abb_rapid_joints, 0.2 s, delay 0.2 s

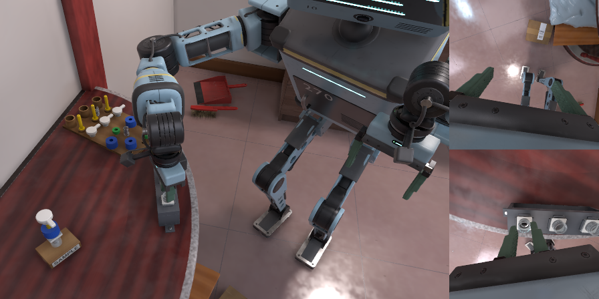R joints 113 35 -77 91 78 -94 78, 582 -185 96, 0 0 -100, -39 -92 0, 25. L joints 150 53 -83 131 116 -99 81, 380 206 297, 0 0 -100, 0 -100 0, 110. Torso joints 211. Base. Camera 961 229 805, -59 -40 -70, -63 77 9
T_ROB_R: MoveAbsJ [113.4,34.9,-77.0,91.5,77.5,-94.5,77.8], vmax, fine, tool0;
T_ROB_R: g_MoveTo 25.2;
T_ROB_L: MoveAbsJ [150.5,52.9,-83.2,131.1,116.2,-99.0,81.1], vmax, fine, tool0;
T_ROB_L: g_MoveTo 110.0;
Set_torso [211.1];
Set_base [0.0,0.0,0.0];

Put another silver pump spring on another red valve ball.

T_ROB_R: MoveAbsJ [114.8,42.9,-76.9,97.6,80.3,-94.8,76.2], vmax, fine, tool0;
T_ROB_R: g_MoveTo 26.7;
T_ROB_L: MoveAbsJ [150.7,52.8,-83.1,131.0,116.4,-99.2,81.2], vmax, fine, tool0;
Set_torso [209.7];
Set_base [0.0,-0.1,0.0];
